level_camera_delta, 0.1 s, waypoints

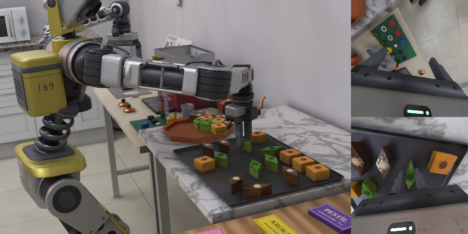R 177 499 1350, 0 100 0, 76 0 65, 26. L -217 307 1780, 0 100 0, -92 0 40, 110. Base. Camera 528, -2 29 96, 100 7 0

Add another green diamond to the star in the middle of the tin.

R499479501501499500498 L500500500500502500500 B500500500
